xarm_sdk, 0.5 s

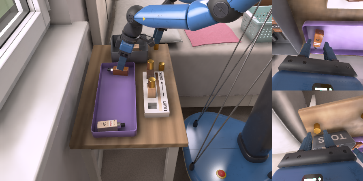R 388 -303 57, 26 1 -97, 0 100 1, 40. L 550 -99 60, 30 -5 -95, 18 98 0, 44. Base. Camera 486 694 626, 1 -74 -67, -100 1 -2
right.set_servo_cartesian([388.4, -303.1, 56.7, 179.7, 14.8, -180.0])
right.set_gripper_position(363)
left.set_servo_cartesian([550.0, -99.2, 60.2, 179.9, 17.8, 169.9])
left.set_gripper_position(394)
base.move(0.0, 0.0, 0.0)

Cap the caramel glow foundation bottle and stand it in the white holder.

right.set_servo_cartesian([388.4, -303.4, 20.4, 180.0, 15.1, -179.4])
left.set_servo_cartesian([550.7, -98.8, 23.7, 180.0, 17.9, 169.4])
